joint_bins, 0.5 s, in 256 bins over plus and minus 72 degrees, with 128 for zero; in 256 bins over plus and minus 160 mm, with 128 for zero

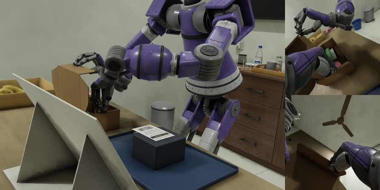R joints 54 35 -70 102 -86 -70 112, 559 -89 228, 100 2 -9, 9 0 100, 0, tips 15 38 124, 20 51 125, 4 51 125, -13 51 121. L joints 81 30 -64 77 91 -69 -54, 524 55 90, 0 0 -100, -1 100 0, 0, tips 15 -42 124, 22 -50 125, 5 -46 123, -12 -49 122. Torso joints 459. Base. Camera 1024 987 417, -57 -79 -25, -82 57 4

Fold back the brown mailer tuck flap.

130 117 124 97 105 114 152 0 128 128 128 128 128 128 128 128 128 128 129 129 128 128 128 128 128 128 128 0 128 122 126 128 130 127 128 129 128 128 128 128 128 128 128 128
